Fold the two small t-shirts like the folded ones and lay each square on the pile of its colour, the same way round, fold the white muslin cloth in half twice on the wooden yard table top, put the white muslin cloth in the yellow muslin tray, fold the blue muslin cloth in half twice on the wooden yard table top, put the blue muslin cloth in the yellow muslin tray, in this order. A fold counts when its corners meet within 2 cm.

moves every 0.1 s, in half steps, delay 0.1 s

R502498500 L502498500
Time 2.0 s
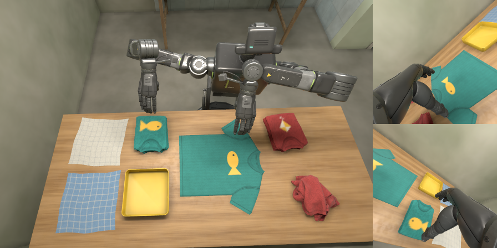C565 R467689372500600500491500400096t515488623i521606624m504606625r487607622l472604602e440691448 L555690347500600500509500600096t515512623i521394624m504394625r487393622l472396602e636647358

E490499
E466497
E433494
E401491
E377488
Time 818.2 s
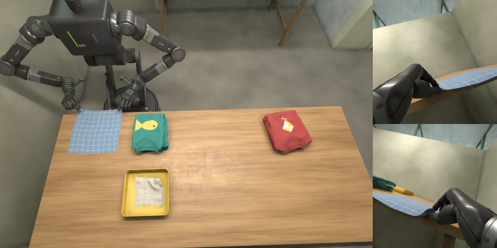C565 R340762399550549429502417444000t515538626i517552626m506543575r490540567l479539560e248719449 L401762401456549425498583556000t514461626i516447626m506457575r490460566l478461559e486734486

Rt502518493i503482493m500500497r500500497l500500497 Lt503473490i505525489
Rt502523490i504477490 Lm500500497r500500497l501499497
Rt502524490i504478490m500500497r500500497 Lm500500497r500500497
Rm500500497r500500497l501500498 Li505525489m500500497r500500497l501500498
Rm500500497r500500497l501500498 Lm500500497r500500497l500500498
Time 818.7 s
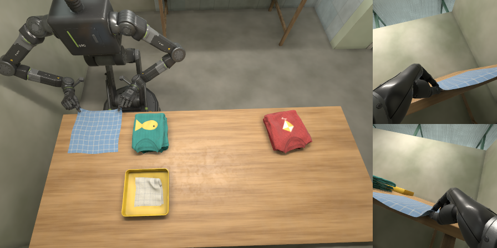C565 R340762399550549429502417444000t515539625i517550625m506543571r490540563l479539557e248719449 L401762401456549425498583556000t514461626i516447626m506456570r490460562l479460556e487734486

Rm500500497r500500497l500500498 Lm500500497r500500497l500500498
R502500500m500500497r500500497l500500498 Lm500500497l500500498
Rm500500497l500500498 Lm500500497r500499497l500499498
Rm500500497r500501497l500501498 Lm500500497l500499498
R500500498m500500497l500501498
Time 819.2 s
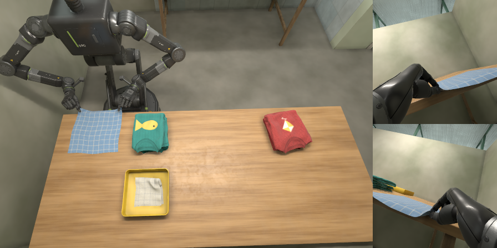C565 R340762399550549429502417444000t515539625i517550625m506543566r490540559l479539553e248719449 L401762401456549425498583556000t514461626i516447626m506456565r490459558l479460553e487734486

Rm500501498 Lm500499498r499499499l500499499
Rm500501498r499501499l500501499 L500498498l500499499
R502494494 L500492494m500499499r500499499
R502486490m500501499r500501499l500501499 L498486490r500498499
R503480484r500502499 L499480486
R503476480 L499476484
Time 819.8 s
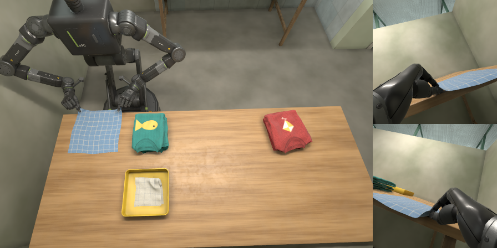C565 R340761398550549429502417444000t515539625i517550625m506545563r490541557l478541551e248719449 L401761400456549425498583556000t514461626i516447626m506455563r490458556l478458551e487734485

R503470474502500500500 L501470476
R502466466504500500500 L502466468504500500500
R502460460508500500500 L502462460508500500500
R502456452512500501500 L502458454512500501500
R502456452516500501500e491464482 L502454450514500501500e510486458
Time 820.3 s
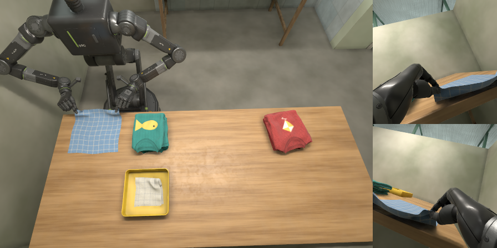C565 R341753391550551430503419442000t515539625i517550625m506545563r490543556l478542551e247714447 L401753393456551426498581558000t514460626i516447626m506455563r490457556l478458551e487733482

R502454454516502501500 L502454452516500501500e512480451
R502456458518502501500 L504458458518500501500e514478451
R502462462518500501500 L504462464518500501500e512476453
R501466470516500501500 L501466470518500501500
R501472476514500501500 L501472478516500501500
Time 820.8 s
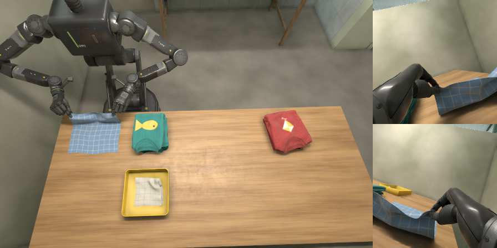C565 R341743380549562439503428430000t515539625i517550625m506545563r490543556l478542551e244705443 L401742382456561435497572569000t514461626i516447626m506455563r490457556l478458551e490728470

R501478482512500501500 L501480484512500501500
R501484486510500500500 L501484486510500500500
R500490492
hold
L500498500
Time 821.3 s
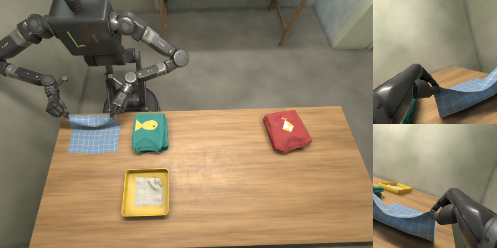C565 R341738375549568445503436424000t514539625i517550625m506545563r490543556l478542551e244701441 L401738378455568441497564577000t514461626i516447626m506455563r490457556l478458551e492724463

hold
R500498500
hold
hold
L500498502
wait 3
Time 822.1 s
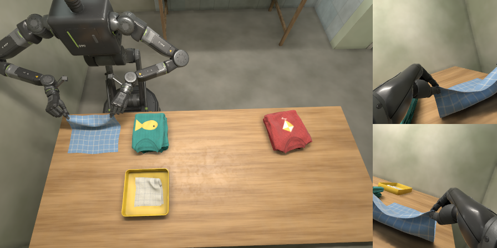C565 R341738375549567445503436424000t514539625i517550625m506545563r490543556l478542551e244701441 L401737378455568441497564576000t514461626i516447626m506455563r490457556l478458551e492724463

R500490492506500502500 L502490490506500500500
R501480484512500503500 L503480482512500501500
R501474480514500501500 L501474480514500501500
R501474480514500501500 L501476480514500501500
R499474478514500503500 L501474480514500501500
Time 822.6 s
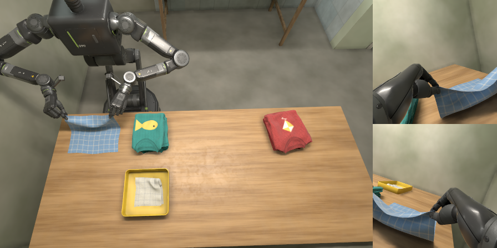C565 R342734372549572451503442419000t514539625i517550625m506545563r490543556l478542551e244698439 L401734375455572447497558581000t514461626i516447626m506455563r490457556l478458551e492720458

R499472478514500503500 L503472480514500501500
R501472478514500501500t503523491 L503472480514500499500
R501470478514502501500 L503472478514498499500
R501470480514502503500 L501470478514498501500
R499470478516500503500e507462482 L503468478516500501500
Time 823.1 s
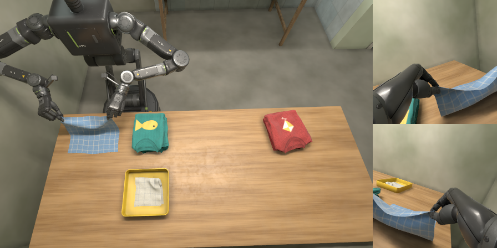C565 R342727367548578460503453412000t514540625i517550625m506545563r490543556l478542551e244691436 L402727369456578456496547588000t514461626i516447626m506455563r490457556l478458551e492714450

R499468478516500501500e509460482 L503466478516500499500
R501464478516500501500 L503464478516500499500
R501464478516500503500 L501464478516500499500
R501460476516502503500 L501462478516500499500
R499460474518502503500 L501458478516500499500e492462466
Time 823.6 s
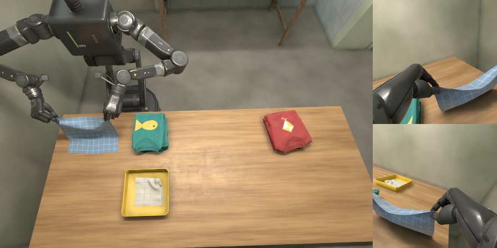C565 R341719361546584472504466406000t514540625i517550625m506545563r490543556l478542551e246681431 L402719364456584468497534594000t514461626i516447626m506455563r490457556l478458551e491707441

R499458472518502501500 L503456478518500499500
R499456472518502501500 L503456480518502497500
R501456476520502503500 L503456480518504497500
R501454480518504503500 L501452478516504497500
R503452486516504501500 L501452476516504495500
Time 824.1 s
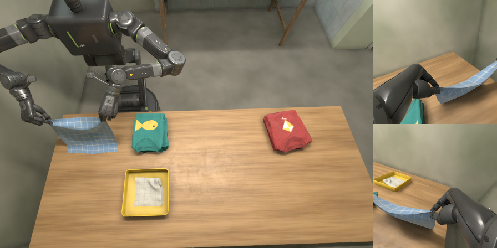C565 R341708354544588486503483402000t514540625i517550625m506545563r490543556l478542551e250671426 L403708358457589484499518598000t514461626i516447626m506455563r490457556l478458551e487697431

R502452496514506501500e517464489 L501454474516506495500e485480475
R500452504514506503500 L499452472514508493500e474460463
R499452516514510503500 L497452470512512491500e468456458
R499454524514512501500 L496452468511518487500
R501456528510514500500e506466504 L494454468507520488500
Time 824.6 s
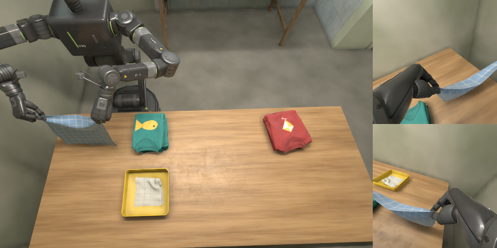C565 R341697355543590494496496400000t514540625i517550625m506545563r490543556l478542551e254664424 L403697351463593499508504600000t514461626i516447626m506455563r490457556l478458551e480688421

R501468530506514502500 L491464472505520488500
R503476530504514502500 L491476476501520488500
R503484528502514502500 L491484478499520488500
R505486526500514502500 L489488477497520488500
R507488528500512504500 L487488479495520490500
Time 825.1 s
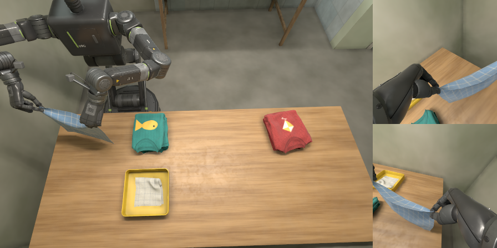C565 R342690362541591493483500401000t514540625i517550625m506545563r490543556l478542551e255657425 L401690343474596508527500596000t514461626i516447626m506455563r490457556l478458551e470680413

R507488528502512502500 L485488481495520490500
R507490528502512502500 L485488483497518490500
R509492528500512502500 L485492485497518490500
R509494526500512502500 L485494485494518492500
R509494524500512502500 L487494485494518492500t503473490
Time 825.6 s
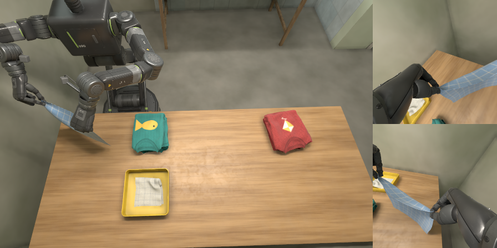C565 R343688368538592488472500404000t514540625i517550625m506545563r490543556l478542551e257653424 L397688338485599508544499590000t514460626i516447626m506455563r490457556l478458551e462676409

R509496522500512502500 L487496487494518492500
R509498520502512502500 L485498489494518492500
R509498518502512502500 L487498489494516494500
R509498518500510502500 L487496489494516494500
R511498519500510502500 L486496491494516494500
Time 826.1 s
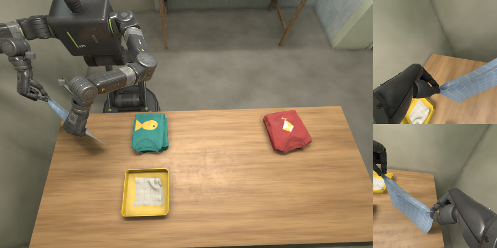C565 R345688373535592485462500408000t514540625i517550625m506545563r490543556l478542551e261650422 L393688334493600505557500582000t514460626i516447626m506455563r490457556l478458551e455674406

R511498519500510500500 L486496493494514494500
R511496517500510500500e518480495 L486498493494514494500
R511498517500508500500 L486498493494514494500
R511498517502508502500 L486498493494514496500
R511498515502508502500 L488498493494512496500
